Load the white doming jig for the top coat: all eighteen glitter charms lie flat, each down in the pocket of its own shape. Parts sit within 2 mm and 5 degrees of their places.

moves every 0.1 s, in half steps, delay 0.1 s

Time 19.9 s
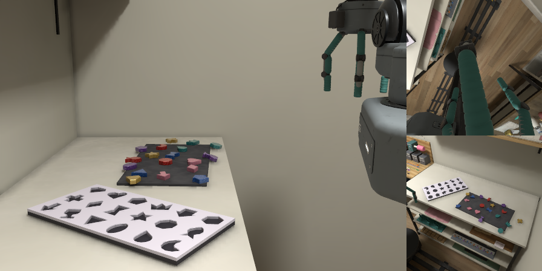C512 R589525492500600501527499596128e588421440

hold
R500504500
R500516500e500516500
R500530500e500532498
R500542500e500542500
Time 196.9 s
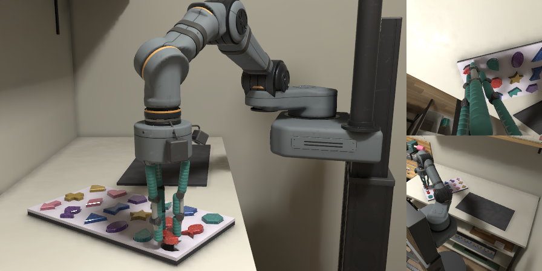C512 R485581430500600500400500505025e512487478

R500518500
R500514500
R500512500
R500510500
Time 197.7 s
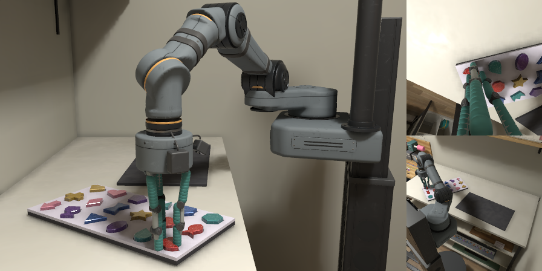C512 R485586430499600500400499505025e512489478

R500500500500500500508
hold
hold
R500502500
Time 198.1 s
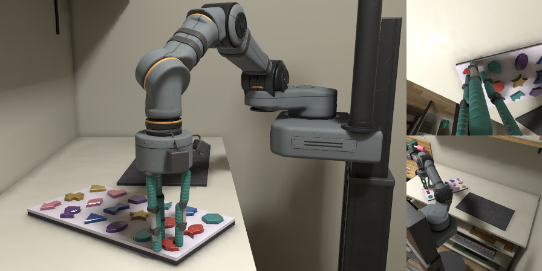C512 R485586430499600500400499506033e512489478

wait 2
R500486500
R502468500
R505452505
R510442512500500500540
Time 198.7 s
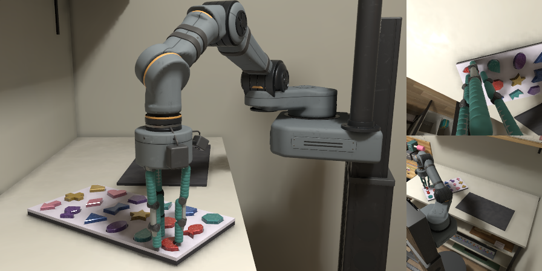C512 R485583430499600500400499505033e512487478

R516430522500500500540
R522422529500500500540
R528420534500500498540
R529424535502500498540
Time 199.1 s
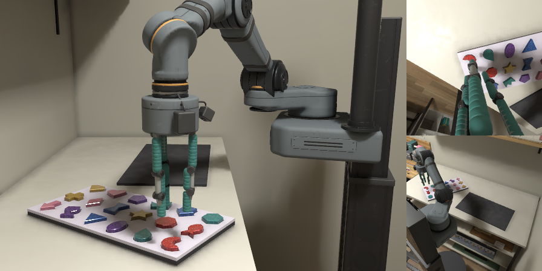C512 R488568434499600499400499505046e516477485

R526432534502500498540
R524442530502500498540
R519456525502500498540
R515470517502500498540
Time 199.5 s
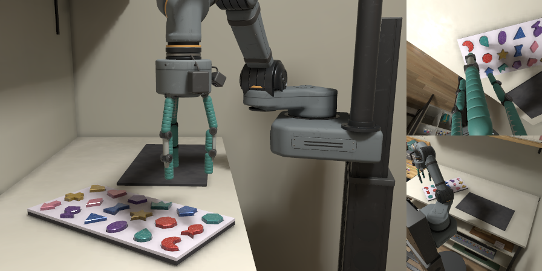C512 R494553442499600499400499505081e521467494

R509486508502500498538
hold
hold
R500500500
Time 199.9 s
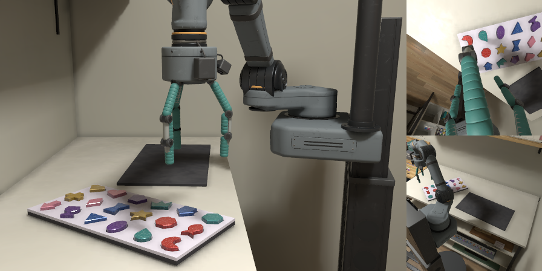C512 R496549444500600500400500505116e522465496

hold
hold
hold
hold
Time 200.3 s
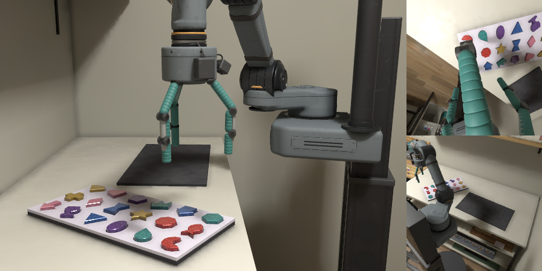C512 R496549444500600500400500505128e522465496

hold
hold
hold
hold
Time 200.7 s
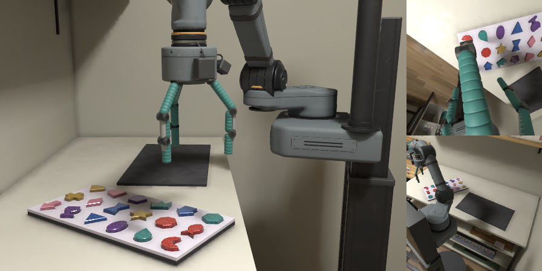C512 R496549444500600500400500505128e522465496

hold
hold
hold
hold
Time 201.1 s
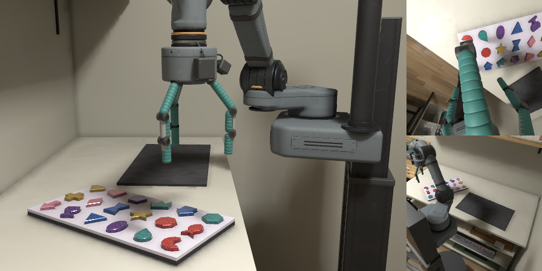C512 R496549444500600500400500505128e522465496

done
